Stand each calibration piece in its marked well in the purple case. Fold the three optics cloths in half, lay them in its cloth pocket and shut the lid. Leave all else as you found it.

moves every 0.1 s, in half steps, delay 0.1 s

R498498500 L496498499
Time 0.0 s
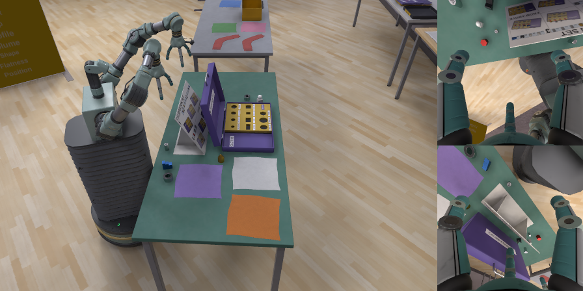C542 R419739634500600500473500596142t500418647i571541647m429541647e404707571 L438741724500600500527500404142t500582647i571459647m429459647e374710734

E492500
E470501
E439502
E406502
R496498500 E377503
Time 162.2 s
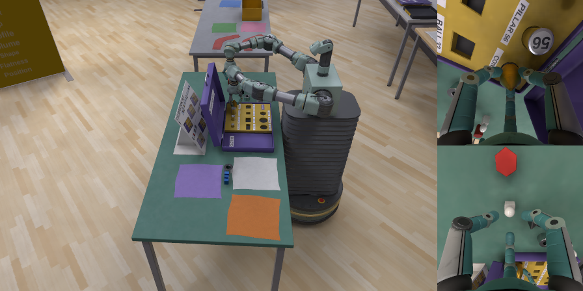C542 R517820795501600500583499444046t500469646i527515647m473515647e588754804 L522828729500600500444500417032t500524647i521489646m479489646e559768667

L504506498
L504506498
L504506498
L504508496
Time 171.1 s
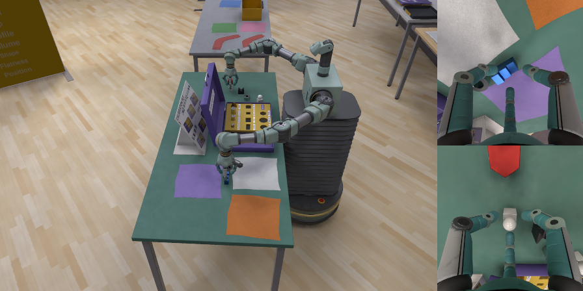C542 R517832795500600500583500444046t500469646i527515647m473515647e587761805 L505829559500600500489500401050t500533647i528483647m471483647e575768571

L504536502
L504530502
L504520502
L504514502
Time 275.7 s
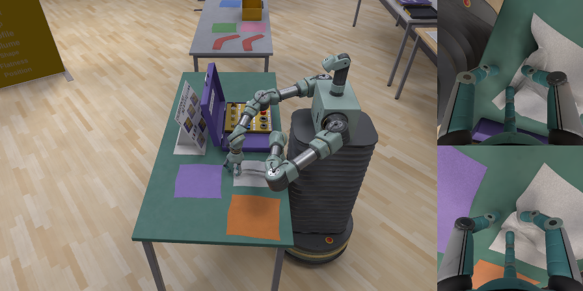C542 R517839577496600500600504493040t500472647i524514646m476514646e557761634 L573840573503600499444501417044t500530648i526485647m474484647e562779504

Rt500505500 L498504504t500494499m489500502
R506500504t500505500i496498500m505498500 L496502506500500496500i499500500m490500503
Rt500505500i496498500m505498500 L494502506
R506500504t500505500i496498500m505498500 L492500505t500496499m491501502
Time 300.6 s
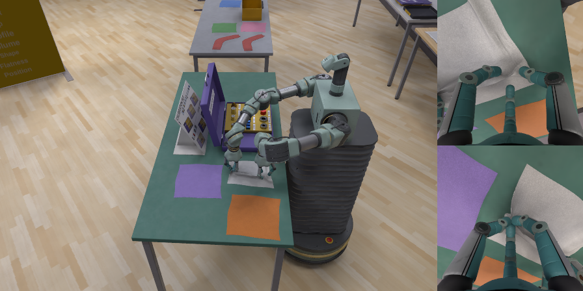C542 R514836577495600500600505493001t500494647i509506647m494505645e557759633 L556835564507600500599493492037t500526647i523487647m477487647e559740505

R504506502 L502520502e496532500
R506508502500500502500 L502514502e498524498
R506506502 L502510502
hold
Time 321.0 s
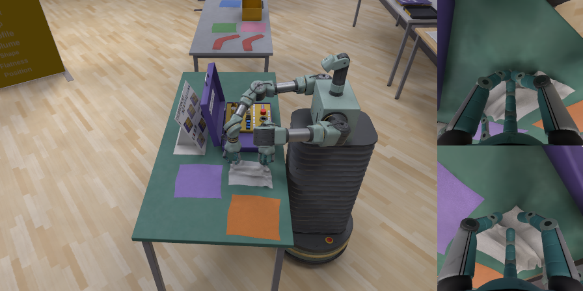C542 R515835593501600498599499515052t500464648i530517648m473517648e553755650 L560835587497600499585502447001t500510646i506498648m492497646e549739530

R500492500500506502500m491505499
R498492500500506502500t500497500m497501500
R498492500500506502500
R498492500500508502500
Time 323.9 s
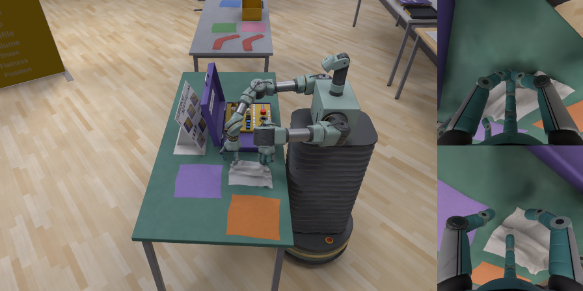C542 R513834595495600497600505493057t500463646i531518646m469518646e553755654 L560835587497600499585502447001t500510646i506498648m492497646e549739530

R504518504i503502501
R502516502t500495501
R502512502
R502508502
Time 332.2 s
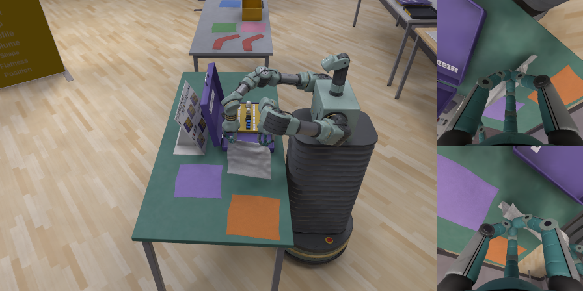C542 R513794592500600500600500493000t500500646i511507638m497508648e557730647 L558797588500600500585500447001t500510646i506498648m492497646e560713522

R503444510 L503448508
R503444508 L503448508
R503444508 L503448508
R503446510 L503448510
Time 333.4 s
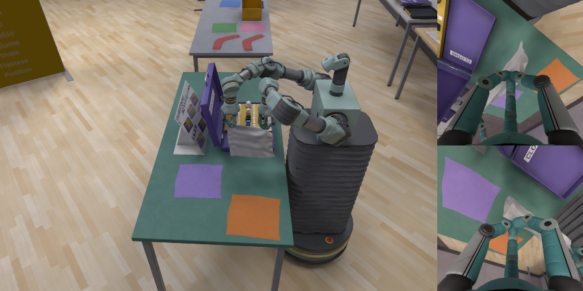C542 R512772595500600500600500493000t500500646i511506638m497508648e562718645 L558773591500600500585500447000t500509646i506498648m491497646e568701523

hold
hold
hold
hold
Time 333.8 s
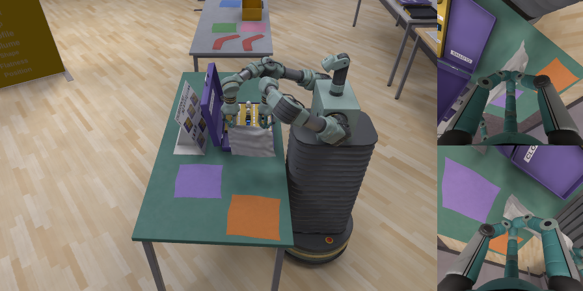C542 R512772595500600500600500493000t500500646i511506638m497508648e562718645 L558772591500600500585500447000t500509646i506498648m491497646e569700523

hold
hold
hold
hold
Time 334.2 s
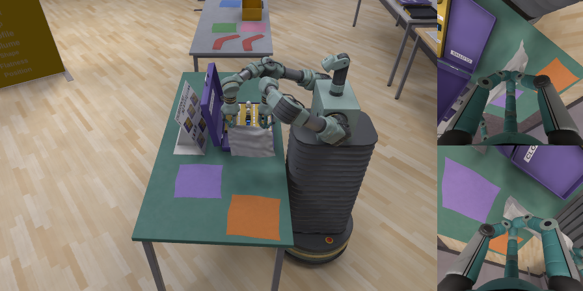C542 R512772595500600500600500493000t500500646i511506638m497508648e562718645 L558772591500600500585500447000t500509646i506498648m491497646e569700523

hold
hold
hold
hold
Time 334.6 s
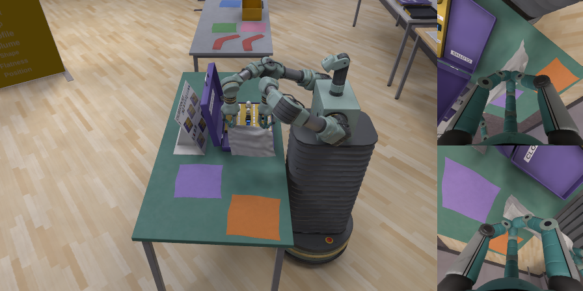C542 R512772595500600500600500493000t500500646i511506638m497508648e562718645 L558772591500600500585500447000t500509646i506498648m491497646e569700523

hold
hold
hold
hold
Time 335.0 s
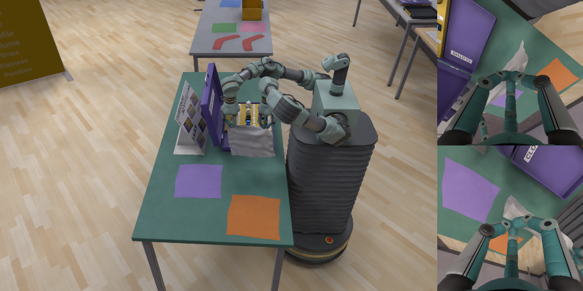C542 R512772595500600500600500493000t500500646i511506638m497508648e562718645 L558772591500600500585500447000t500509646i506498648m491497646e569700523

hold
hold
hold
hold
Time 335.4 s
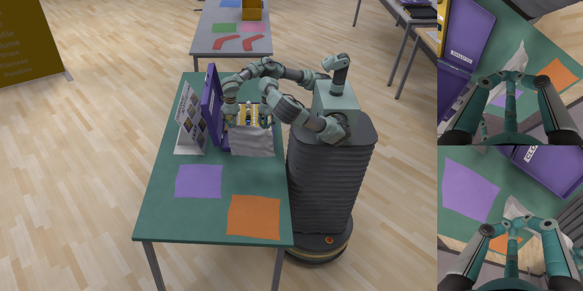C542 R512772595500600500600500493000t500500646i511506638m497508648e562718645 L558772591500600500585500447000t500509646i506498648m491497646e569700523

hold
R505496510 L503498510
R505496518 L503500518500498500500
R504496530 L504504530
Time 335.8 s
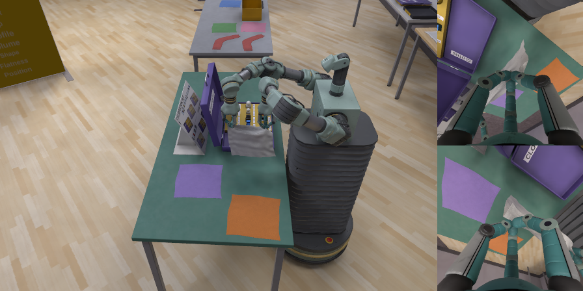C542 R512772596500600500600500493000t500500646i511506638m497508648e562717647 L558772592500600500585500447000t500509646i506498648m491497646e568700525

R507496538 L505506538500496502500
R505496544 L505508542
R507496544 L505508542500496500500
R507496542 L505506542
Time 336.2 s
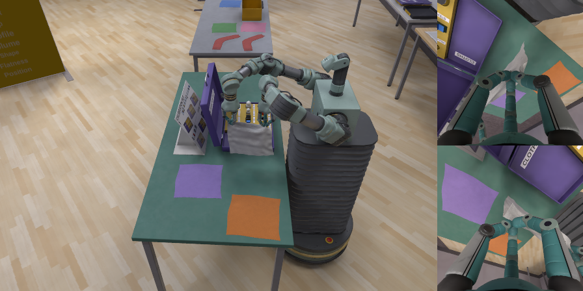C542 R513772603500600500600500493000t500500646i511506638m497508648e561716654 L558774599500600500586500449000t500509646i506498648m491497646e566700531

R507494542 L505506542500496500500
R507494542 L505506542
R507496542 L505508542500496502500
R507496542500502500500 L505506540
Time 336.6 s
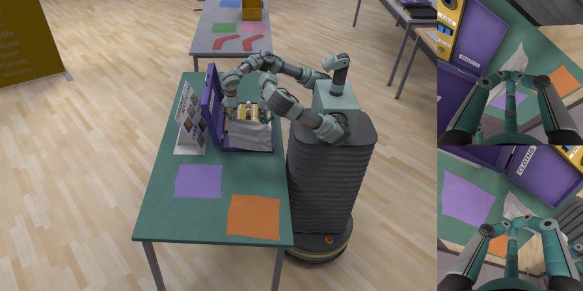C542 R514771610500600500600500493000t500500646i511506638m497508648e562715662 L558776607500600500587500451000t500509646i506498648m492497646e563701539

R507496542 L505506540500496500500
R505496542 L505506540
R505498542 L505506540500496500500
R507498542 L505506542
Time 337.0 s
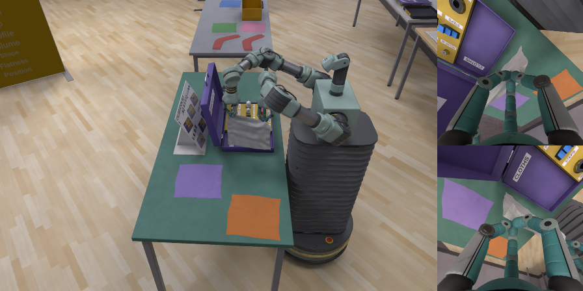C542 R514771618500600500600500492000t500500646i511507638m497508648e563714669 L559777614500600500588500452000t500509646i506498648m492497646e562702546

R507498542 L505504542
R507498542 L507502542502498500500
R505498540 L507502540
R505498540 L505502540502496500500
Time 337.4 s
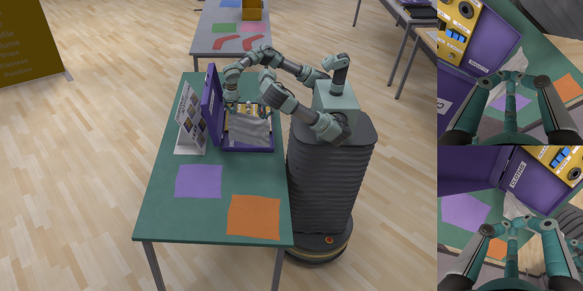C542 R515771626500600500600500492000t500500646i511507638m497508648e564714676 L559778622500600500589500454000t500509646i506498648m492497646e561703554

R505498540 L505502540
R505498540 L505500540
R505498540 L507500540500498502500
R507498538 L507500540
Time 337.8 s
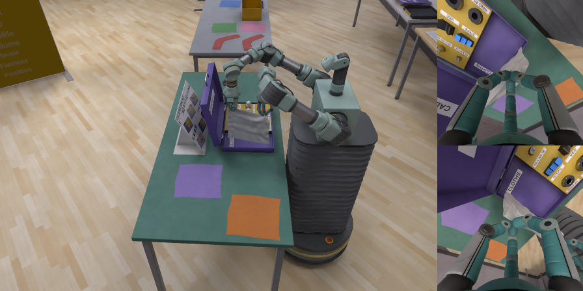C542 R515772633500600500600500492000t500500646i511507638m497508648e566714683 L560779630500600500589500455000t500509646i506498648m492497646e561704561

R507498540 L507502540500498500500e505502544
R507498540 L505502538500498500500e505504542
R505500540 L505500538500496500500
R505500538 L505500540
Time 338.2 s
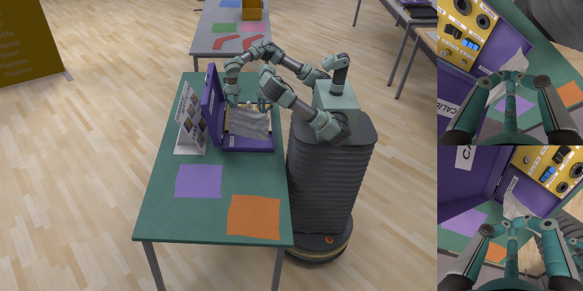C542 R516772641500600500600500492000t500500646i511507638m497508648e568714689 L560779637499600500590500456000t500509646i506498648m492497646e562704569

R505500538 L505500540
R505498538 L505500538500498500500
R505498538 L507500538
R505500536 L507502536502496500500
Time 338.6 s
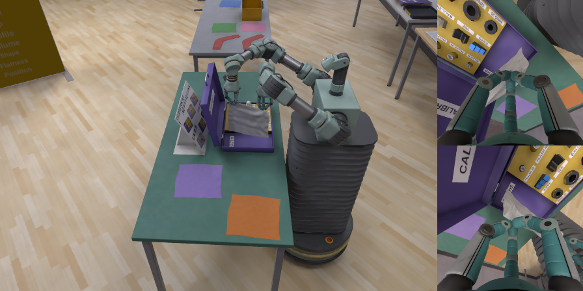C542 R516772648500600500600500492000t500500646i511507638m497508648e570714695 L561780645500600499591500458000t500509646i506498648m491497646e564705577

R505502534 L507506534
R504508528 L504512528
R503516520 L504516522
R503524512 L503524514
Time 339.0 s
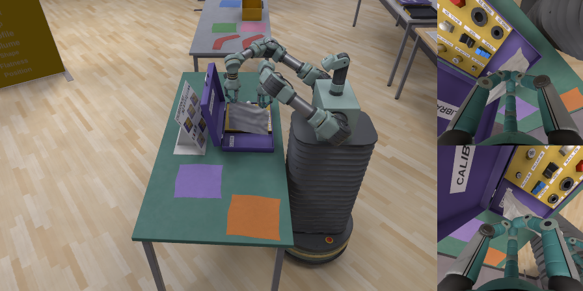C542 R517774654500600500600500492000t500500646i511507638m497508648e572715699 L561782651500600500591500459000t500509646i506498648m491497646e564708582

R502530506 L502530506
R504530502 L504530500
R502526498 L504526498
R502518498 L504520498
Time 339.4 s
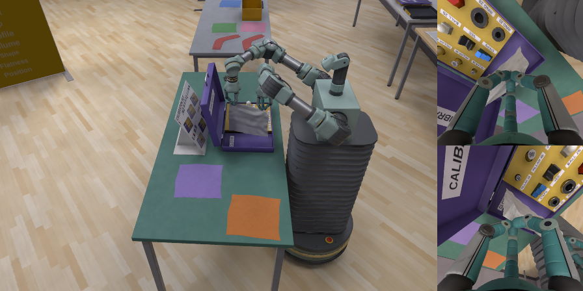C542 R517780655500600500600500492000t500500646i511507638m497508648e571718701 L561788652500600500591500459000t500509646i506498648m491497646e563711584

R502512498 L504514498
hold
hold
hold
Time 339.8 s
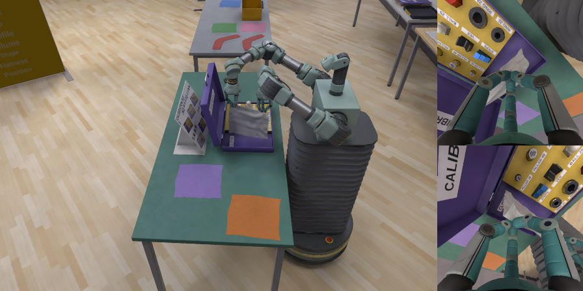C542 R517782655500600500600500492000t500500646i511507638m497508648e571719701 L562790652500600500591500459000t500509646i506498648m491497646e562712584

L502498496
hold
hold
hold
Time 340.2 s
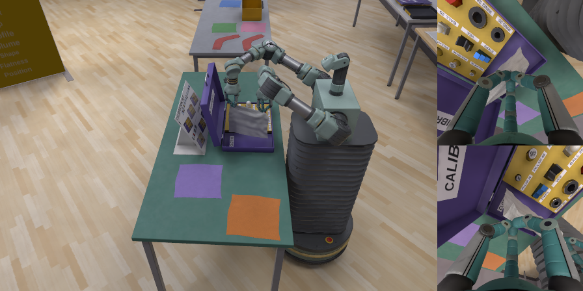C542 R517782655500600500600500492000t500500646i511507638m497508648e571719701 L561790652500600500591500459000t500509646i506498648m491497646e562712584

hold
R504498498
hold
L504498500
R502498494 L504496504
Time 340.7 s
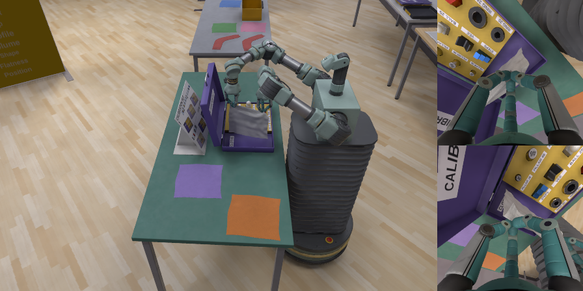C542 R517782655500600500600500492000t500500646i511507638m497508648e571719701 L561790652500600500591500459000t500509646i506498648m491497646e562712584

R499500492 L503494508
R499500492 L503492508
R499500492 L503492508500498500500
R501500492 L505492508
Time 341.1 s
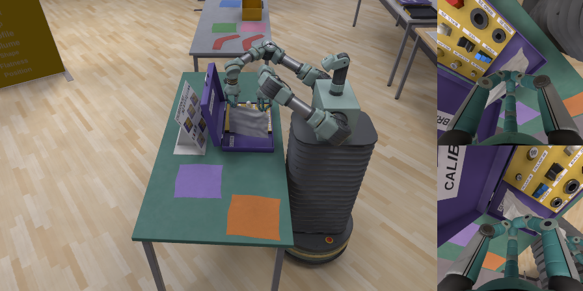C542 R517782655500600500600500492000t500500646i511507638m497508648e570720700 L562789654500600500591500459000t500509646i506498648m491497646e563712586

R501500492 L505492510
R501500492500498500500 L505492510
R499500492 L503492510
R499500492 L503492508
